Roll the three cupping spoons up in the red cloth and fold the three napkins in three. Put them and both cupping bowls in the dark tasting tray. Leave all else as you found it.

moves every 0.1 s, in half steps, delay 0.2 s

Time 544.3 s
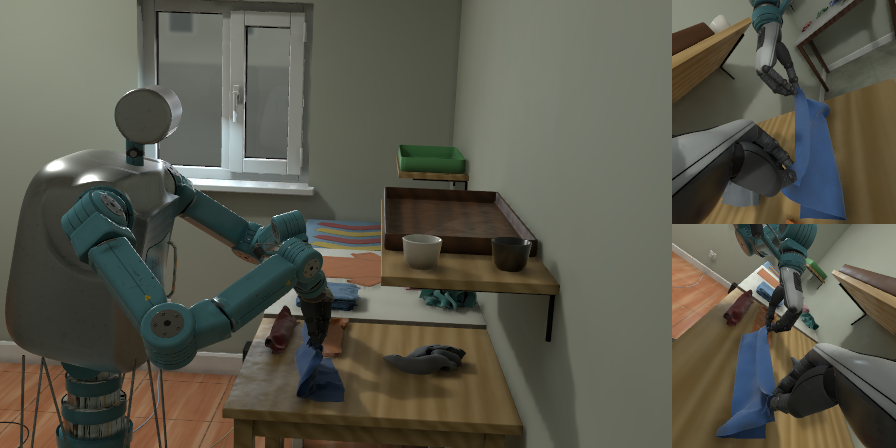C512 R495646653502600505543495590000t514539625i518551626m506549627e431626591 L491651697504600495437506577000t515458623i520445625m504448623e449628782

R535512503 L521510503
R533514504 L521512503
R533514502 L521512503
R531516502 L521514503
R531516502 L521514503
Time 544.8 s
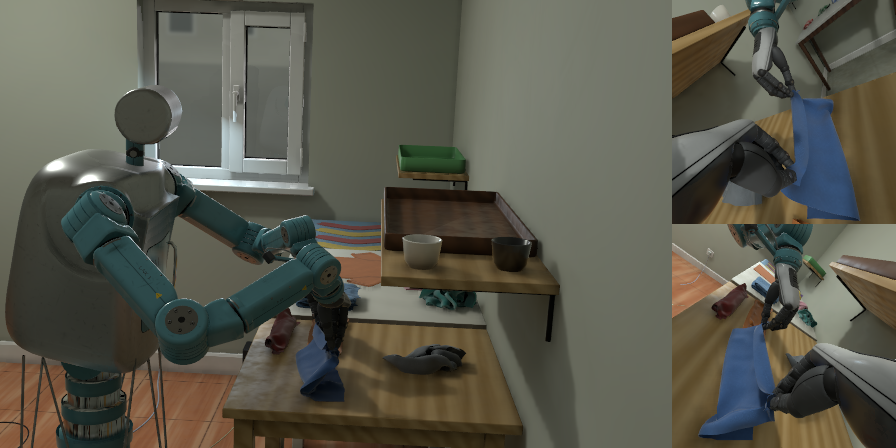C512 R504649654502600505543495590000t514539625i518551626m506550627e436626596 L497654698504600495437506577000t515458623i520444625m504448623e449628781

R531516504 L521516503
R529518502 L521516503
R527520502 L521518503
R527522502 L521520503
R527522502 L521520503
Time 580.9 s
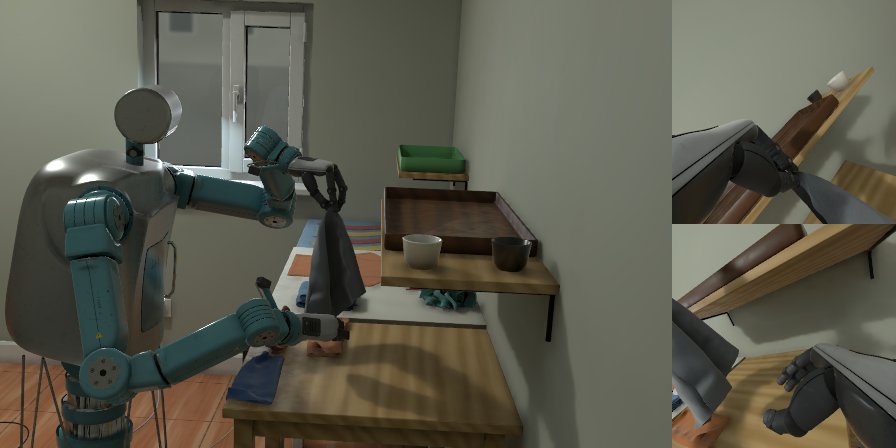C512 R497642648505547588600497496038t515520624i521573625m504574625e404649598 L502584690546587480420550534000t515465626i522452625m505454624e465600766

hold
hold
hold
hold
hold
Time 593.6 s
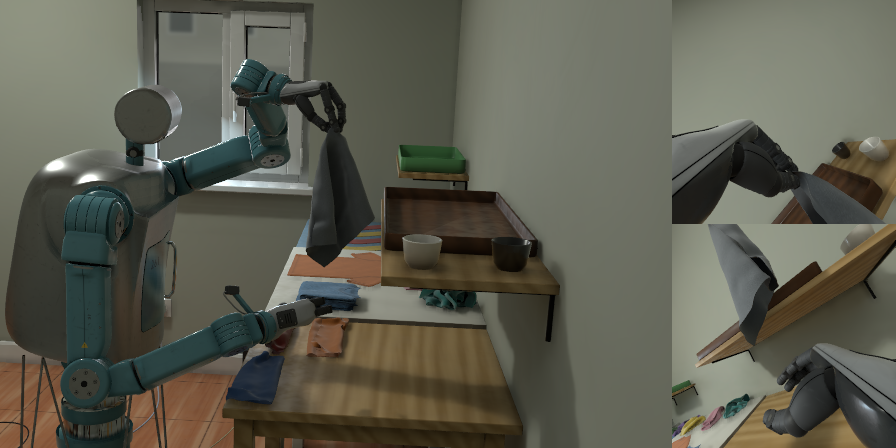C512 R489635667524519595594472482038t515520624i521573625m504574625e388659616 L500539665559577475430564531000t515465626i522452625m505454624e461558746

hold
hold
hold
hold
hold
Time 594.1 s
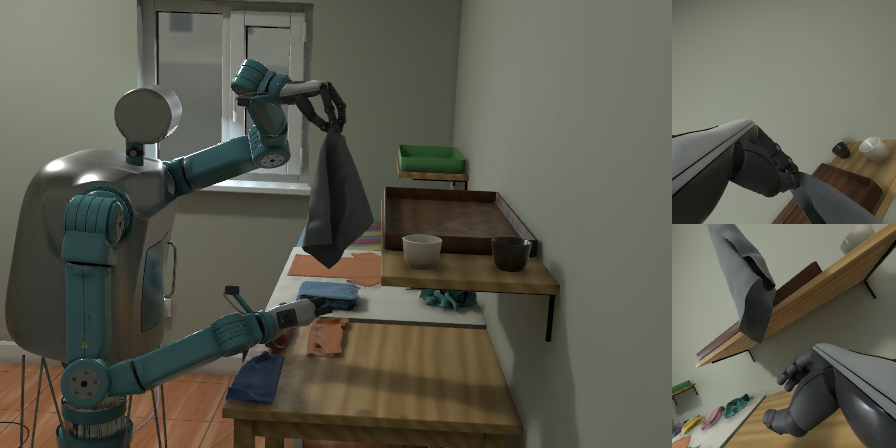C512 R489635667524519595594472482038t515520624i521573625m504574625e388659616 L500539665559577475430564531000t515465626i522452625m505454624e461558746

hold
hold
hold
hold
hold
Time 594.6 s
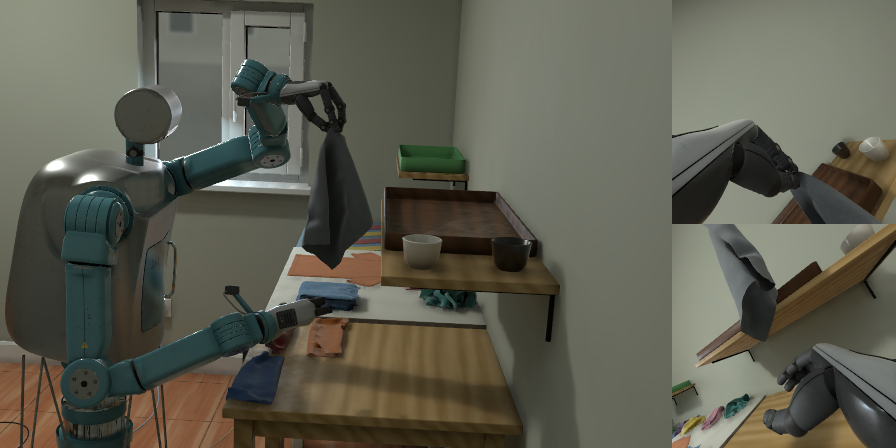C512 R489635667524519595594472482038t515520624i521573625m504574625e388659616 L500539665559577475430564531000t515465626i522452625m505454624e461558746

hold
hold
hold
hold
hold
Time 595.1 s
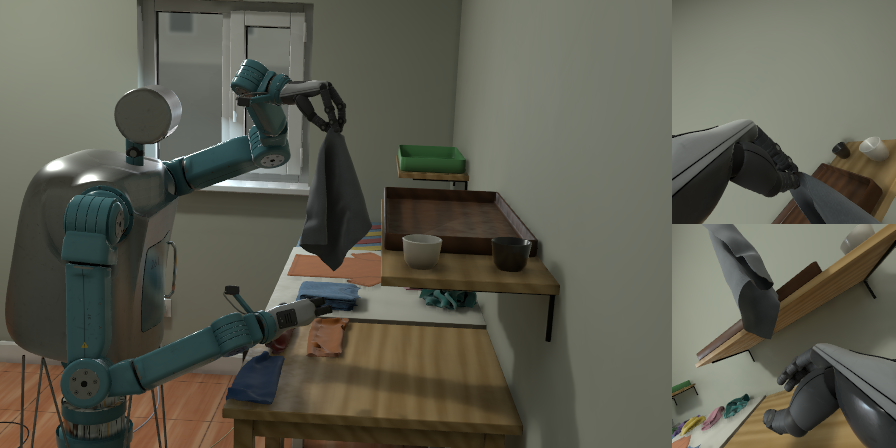C512 R489635667524519595594472482038t515520624i521573625m504574625e388659616 L500539665559577475430564531000t515465626i522452625m505454624e461558746

hold
hold
hold
hold
hold
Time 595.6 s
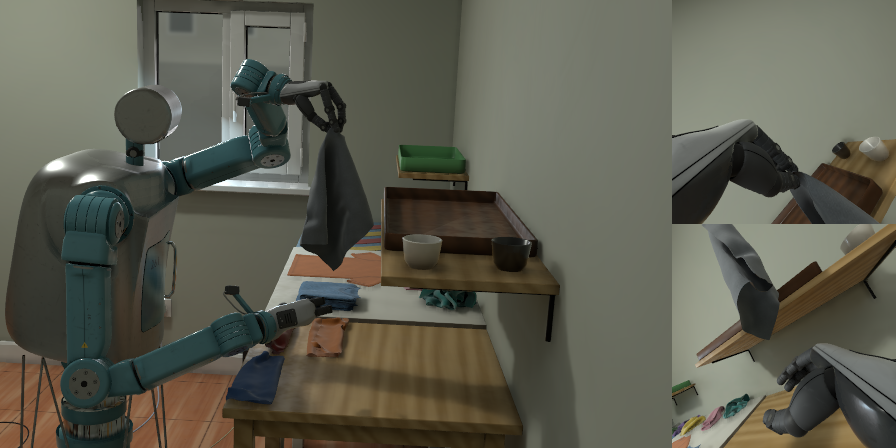C512 R489635667524519595594472482038t515520624i521573625m504574625e388659616 L500539665559577475430564531000t515465626i522452625m505454624e461558746

hold
hold
hold
hold
hold
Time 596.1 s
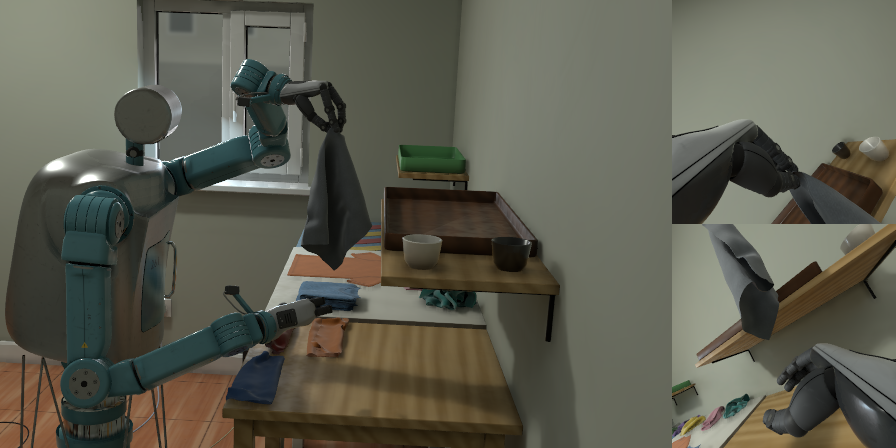C512 R489635667524519595594472482038t515520624i521573625m504574625e388659616 L500539665559577475430564531000t515465626i522452625m505454624e461558746

hold
hold
hold
hold
hold
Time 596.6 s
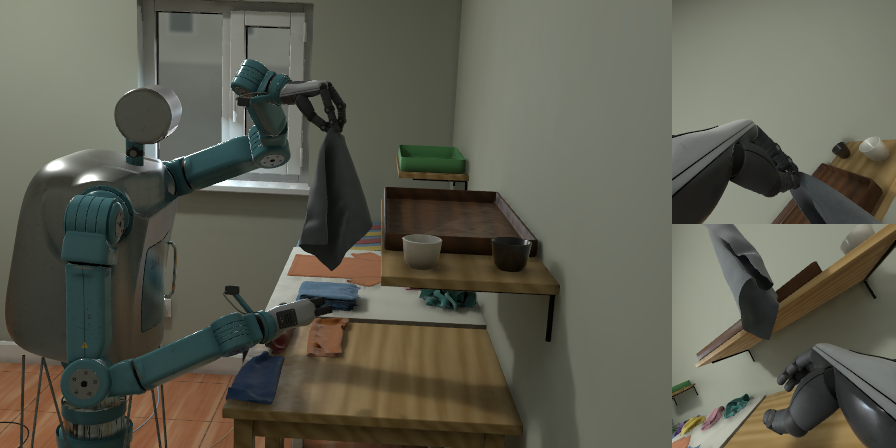C512 R489635667524519595594472482038t515520624i521573625m504574625e388659616 L500539665559577475430564531000t515465626i522452625m505454624e461558746

hold
hold
hold
hold
hold
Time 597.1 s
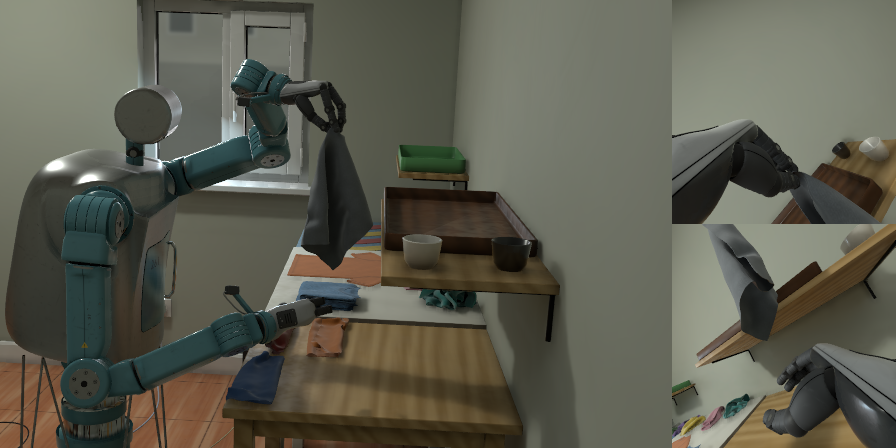C512 R489635667524519595594472482038t515520624i521573625m504574625e388659616 L500539665559577475430564531000t515465626i522452625m505454624e461558746

hold
hold
hold
hold
hold
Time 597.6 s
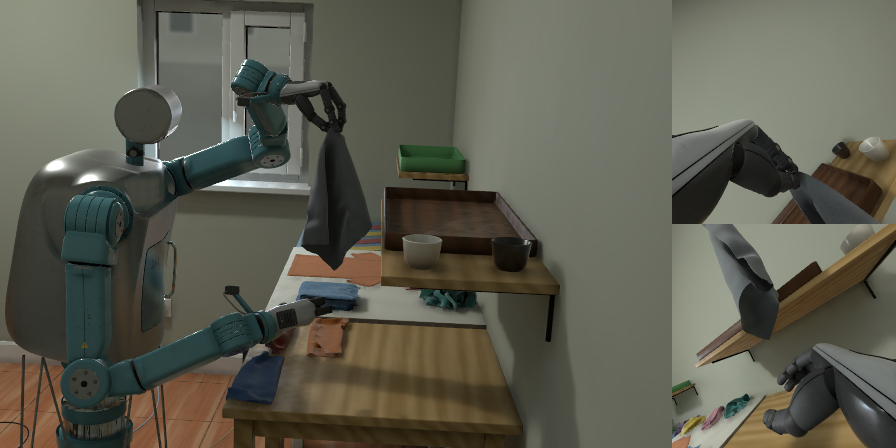C512 R489635667524519595594472482038t515520624i521573625m504574625e388659616 L500539665559577475430564531000t515465626i522452625m505454624e461558746

hold
hold
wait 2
R500500500502500502500 L498500502500504500500
R502500500504500501500 L497500506500508500500
R504500499506498501500 L495500511500512500500
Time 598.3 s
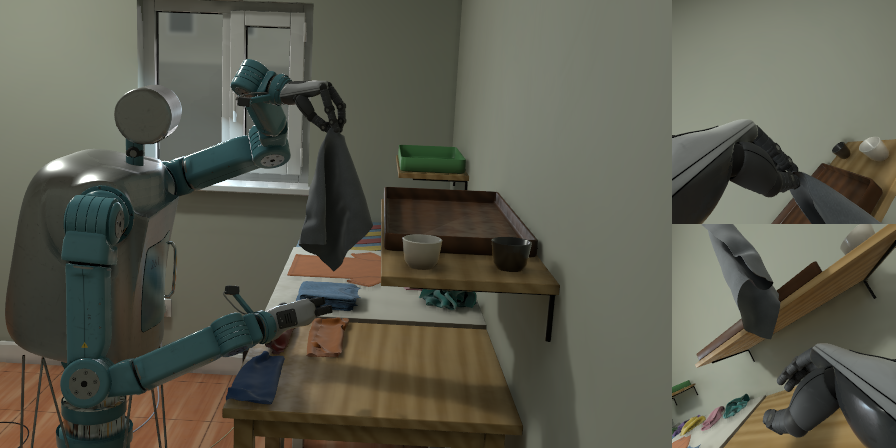C512 R489635667524519595594472482038t515520624i521573625m504574625e388659616 L500539665559577475430564531000t515465626i522452625m505454624e461558746

R504498499508498503500 L496500513500516500500e506508529
R506498499508498503500 L496502513500518500500
R506498501510496503500 L496500515500520500500
R506498501512496502500 L496502515500522502500
R506498501513496504500 L496502515500522502500
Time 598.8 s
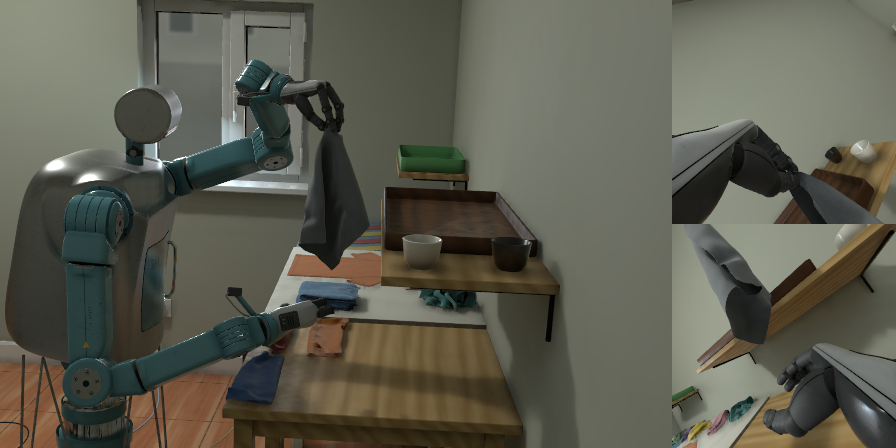C512 R490634667522514596595475482038t515520624i521573625m504574625e389659617 L499539667556577468434564539000t515465626i522452625m505454624e463561751

R506496501513496504500 L494500517500522500500
R506496501512496502500 L494500517500522500500
R506496501510498503500 L496500517498524500500
R504496501510498503500 L498502514498524500500
R504496501513496504500 L498502514500522500500
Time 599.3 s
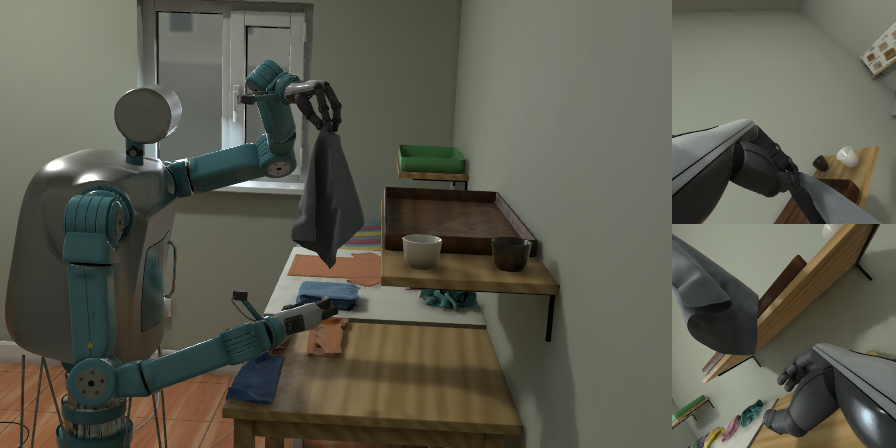C512 R492633667518504598596479483038t515520624i521573625m504574625e391659619 L497539671548577458443564551000t515465626i522452625m505454624e465566759

R504494501513496504500e508500499 L498500514500522500500
R505494503512496502500e507500493 L498500514500522500500
R506496503512496502500 L498500514500522500500
R506494503512496502500 L498500514500522500500
R505494503512498502500 L500500514500522502500
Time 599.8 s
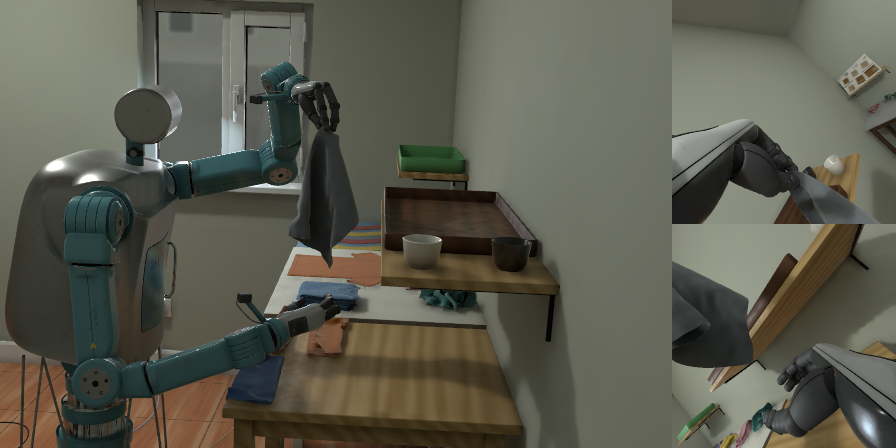C512 R493631668515492599597484484038t515520624i521573625m504574625e393659619 L496539675538577448456564562000t515465626i522453625m505454624e465571764

R505494503511498505500 L500500514500522502500
R505494503511496505500e506498501 L500500512500522500500
R505492503512496502500 L502502512500524500500
R503494504512496502500e506498497 L502502512500524500500
R503492506512496502500 L502500514500522500500
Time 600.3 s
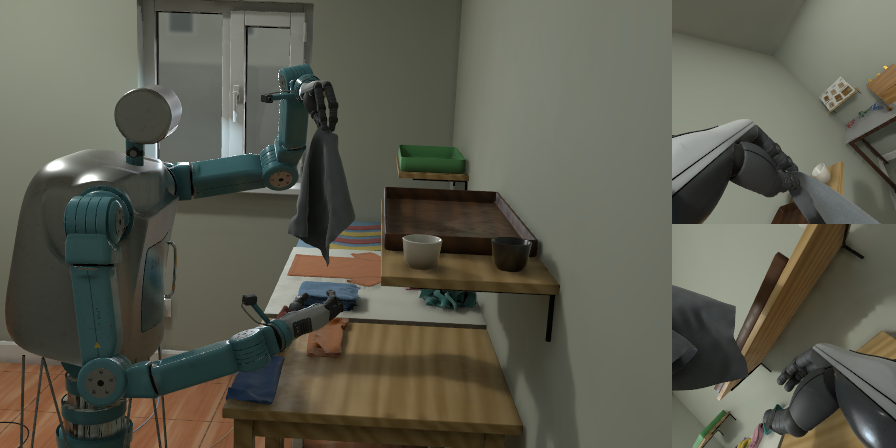C512 R494629669512483598598488486038t515520624i521573625m504574625e395660621 L496539678527577442467564569000t515465626i522453625m505454624e466575766

R505492505513496504500e507498493 L502500512500522500500
R505490505513496504500e507498493 L500500512500522500500
R505490505510498503500e507498495 L500500512500522500500
R503490508510498503500e506500499 L502498512500522500500
R503490508513496504500e506500499 L502500512500522502500
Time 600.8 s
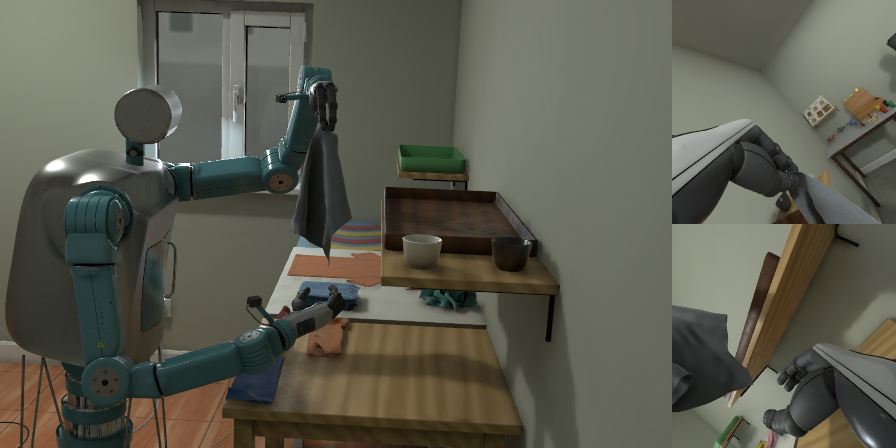C512 R495627670509472596599493488038t515520624i521573625m504574625e396659620 L496540681515577438482564575000t515465626i522453625m505454624e466577765

R503490508513496504500e507500505 L502500512500522500500
R503488508512496502500e507500509 L502500512500522500500
R503488508510496503500e507500507 L501500510500520500500
R503490508510498503500e506500501 L501500508502518500500
R503492508508498503500e506498497 L503500508502516500500
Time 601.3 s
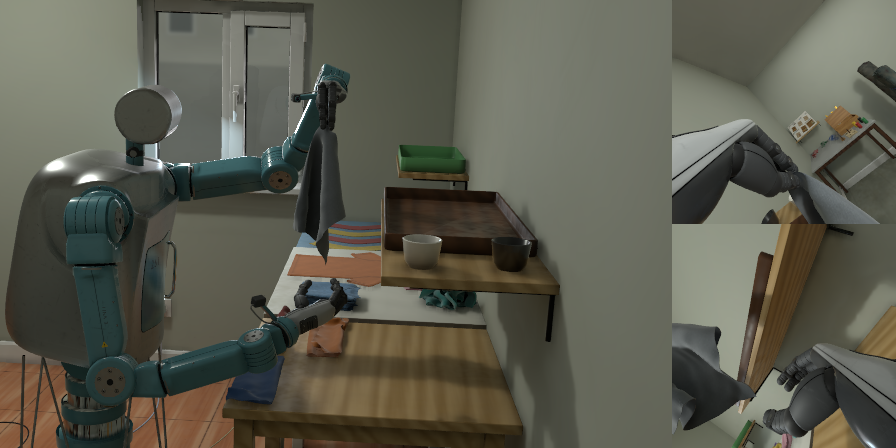C512 R496624672507462592599497491038t515520624i521573625m504574625e398659621 L495539684502576436498564576000t515465626i522453625m505454624e466576762

R503492506508498501500e506498497 L501500508500514500500
R501492506506498501500e504498501 L501500506500512500500
R501494504506498501500e503500504 L503500506500510500500
R501494504504498501500e502500500 L501500504500508500500
R503496504e503500495 L501500504500506500500
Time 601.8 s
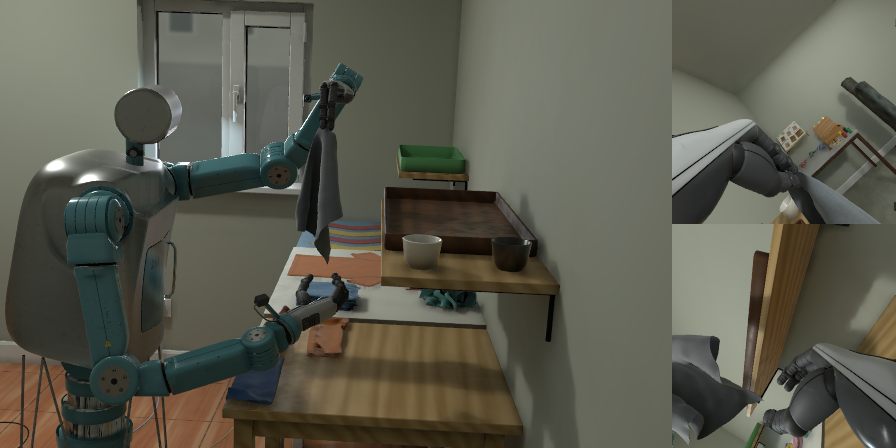C512 R496621674506455589600499493038t515520624i521573625m504574625e400659621 L496539686492577436510564576000t515465626i522453625m505454624e466573759

R500496502502500502500e501498496 L500500502500504500500
R500498500e500500498
hold
hold
R500500500
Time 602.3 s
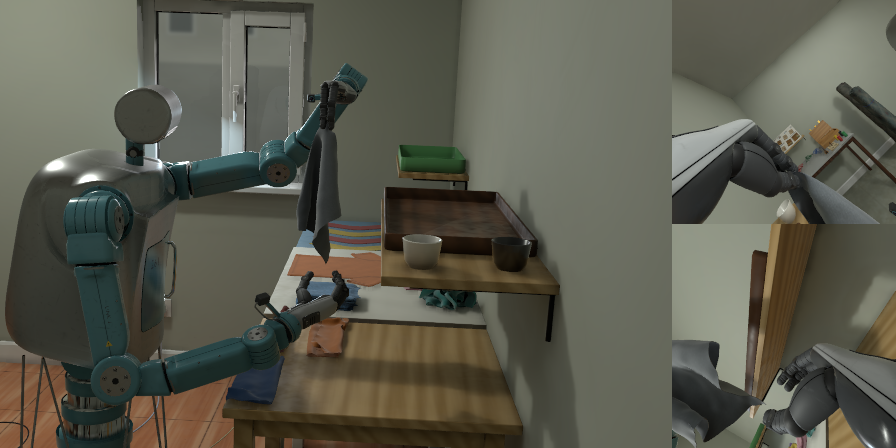C512 R496620674506453588600500493038t515520624i521573625m504574625e400659621 L496540687489577437513564576000t515465626i522453625m505454624e466571757

hold
hold
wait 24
R501494506t500501500i500498500m500499500
R502488514t500505500i500495500m500495500
R505484520
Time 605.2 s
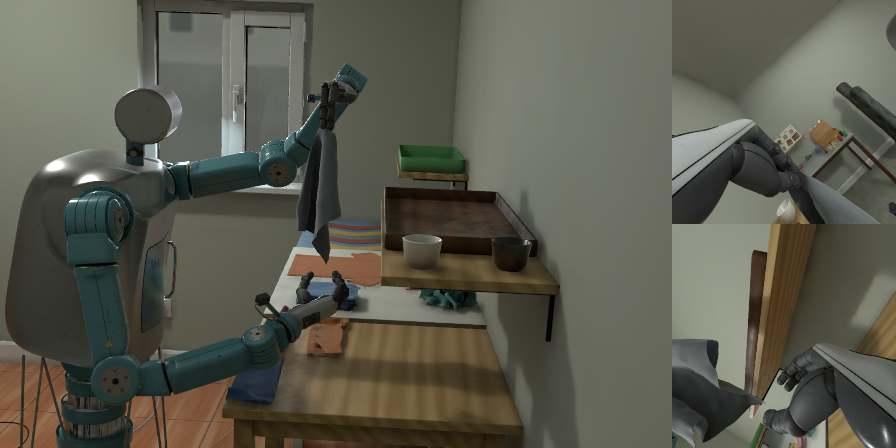C512 R496620674506453588600500493038t515520624i521573625m504574625e400659621 L496540687490577437512564576000t515465626i522453625m505454624e466571757

R505484520t500500501i500499500m499500500
R505482520t500505499i500496499m500499499
R503480522t500501500i501500500m500499500
R505482522t500504499i500497500
R505484520t501509499i500494499m500497500
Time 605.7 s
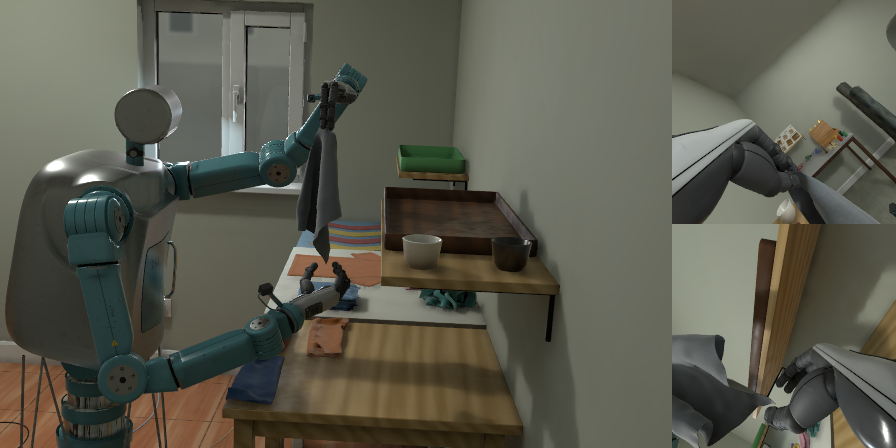C512 R498616679506453588600500493028t515525624i521567625m504570625e403658621 L496540687490577437512564576000t515465626i522453625m505454624e466571757

R504486516t500499500i500501500m500499500
R504490512t500497501
R501494508
hold
hold
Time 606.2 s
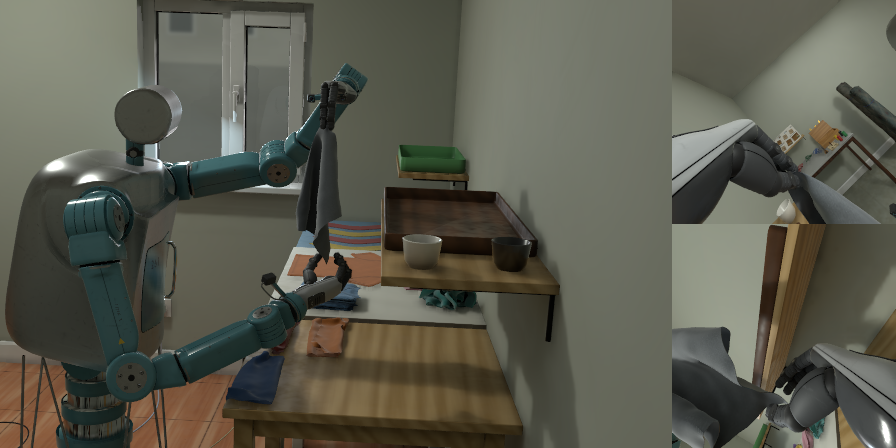C512 R499612683506453588600500493026t515527624i521567625m504568625e406657621 L496540687490577437512564576000t515465626i522453625m505454624e466571757

hold
Rt500506500i500496500m500496500
hold
Rt500506500i500496500m500495500
Rt500505500i500496500m500495500
Rt500504500i500496500m500495500
Rt500504500i500496500m500495500
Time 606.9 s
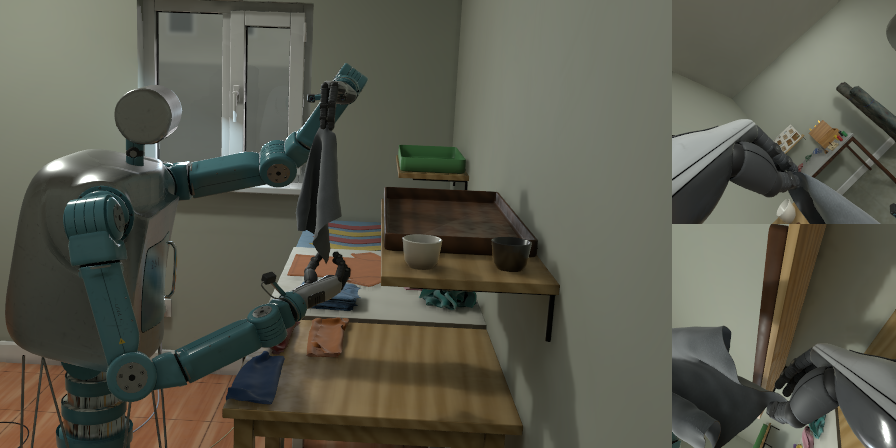C512 R499612684506453588600500493018t515531625i521564625m504564625e407657620 L496540687490577437512564576000t515465626i522453625m505454624e466571757

Rt500505500i500495500m500495500
Rt500505500i500495500m500495500
Rt500505500i500495500m500495500
Rt500505500i500495500m500495500
Rt500506500i500495500m500495500
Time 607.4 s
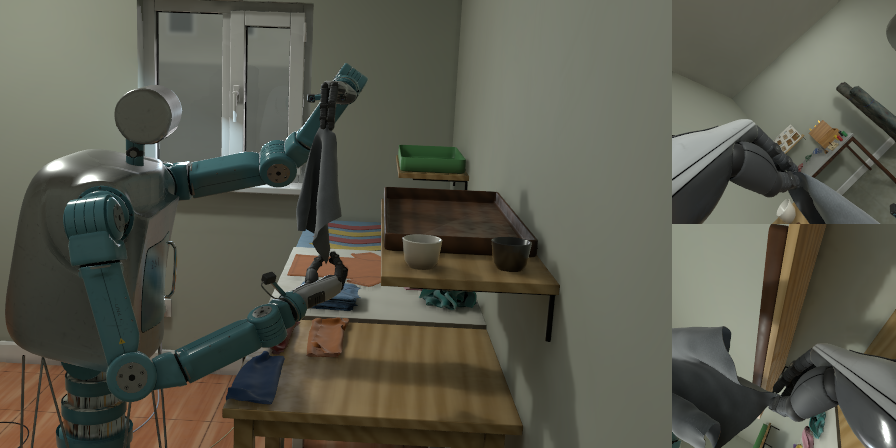C512 R499612684506453588600500493004t515538625i521557625m504556625e407657620 L496540687490577437512564576000t515465626i522453625m505454624e466571757

Rt500506500i500494500m500495500
Rt500506499i500493499m500495500
Rt500505498i499496498m500498499
Rt500514496i499489497m501494498
Rt501523492i498486494m501492496
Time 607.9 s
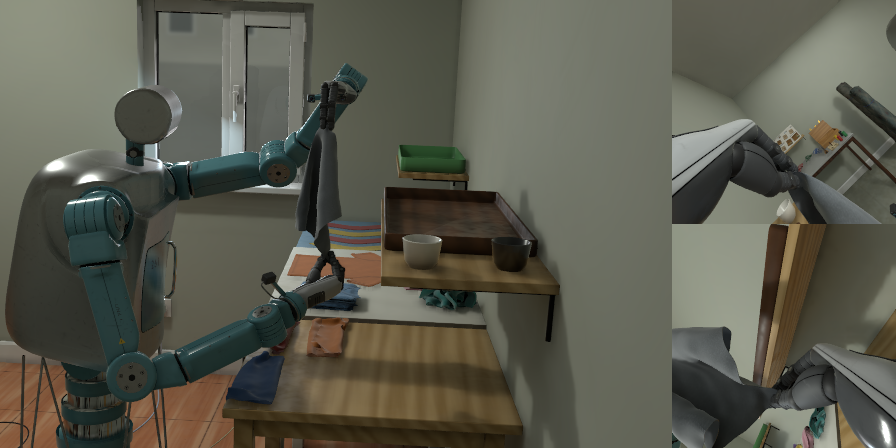C512 R499612684506453588600500493000t515541626i522553627m504550626e407657620 L496540687490577437512564576000t515465626i522453625m505454624e466571757

Rt502527490i498483493m501491496
hold
hold
Rt503526490
hold
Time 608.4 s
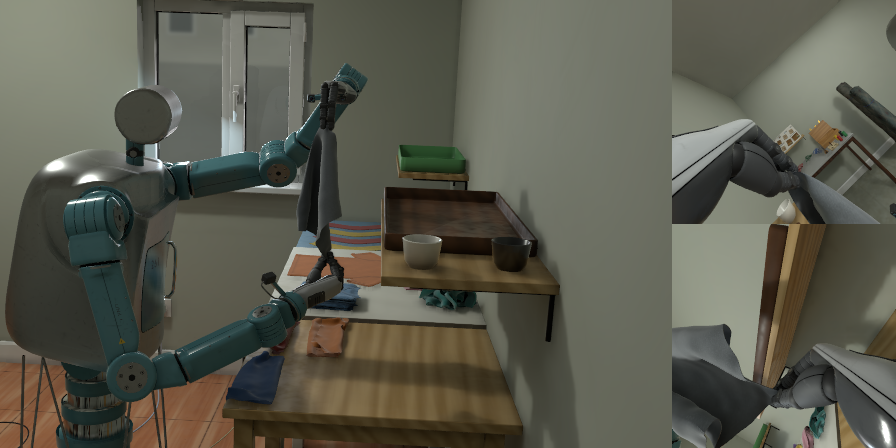C512 R499612684506453588600500493000t514542626i520551626m504548626e407657620 L496540687490577437512564576000t515465626i522453625m505454624e466571757

hold
hold
hold
hold
hold
